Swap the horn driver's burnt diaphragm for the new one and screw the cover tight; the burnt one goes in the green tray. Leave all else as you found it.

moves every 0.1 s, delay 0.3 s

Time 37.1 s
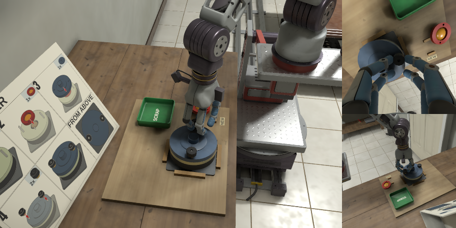C541 R517653416500600500555500583022t518481647i518519647m482517646r482483647e567532468

R501500505500466500500i500475490m500490496
R501499508500450500500
R500499510499441500500
R499499510499439500500
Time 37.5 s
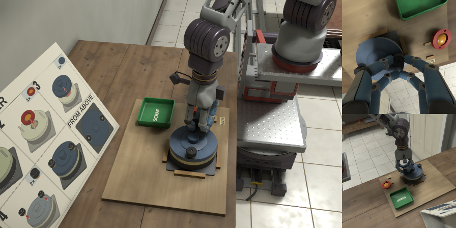C541 R517653417500600500540500592019t518483646i518518646m482506642r482495642e567532468

R496499509499439500500
R495500508500439500500
R493500506500439500500
R492500505500440500500
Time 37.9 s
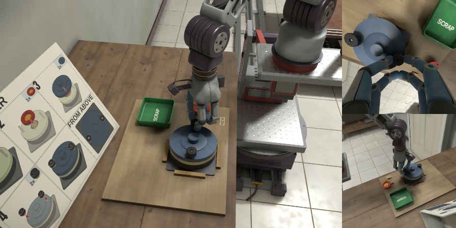C541 R517653421500600500460500592019t518482647i518517647m482506642r482494642e568530471

R491499503499440500500t500517493i500478490m500491496r500509496
R491499502499439500500
R491499500500439500500
R491499498500439500500
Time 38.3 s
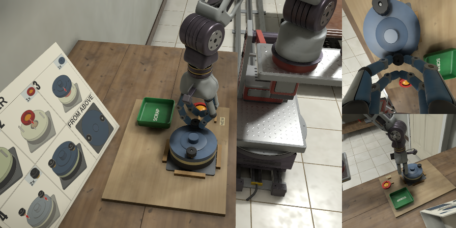C541 R514653423500600500405500530019t519482647i518516647m482506642r482494642e567530472

R492499496500439500500
R493499495499439500500
R494499493499439500500
R496499492500440500500t499515494i500478491m500492497r500508497
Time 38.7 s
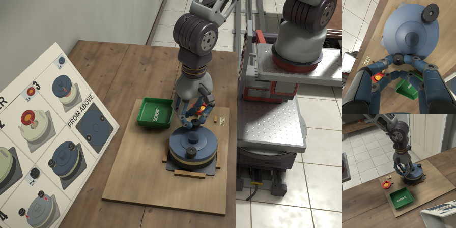C541 R510653422500600500415500447019t519482647i518517647m482506642r482494642e565532471

R498499491500439500500i500478491m500493497
R499499492500442500500i500479491
R500499494500455500500t500514494m500494497r500507497
R500499496500470500500t500512495i500480492m500495498r500506498
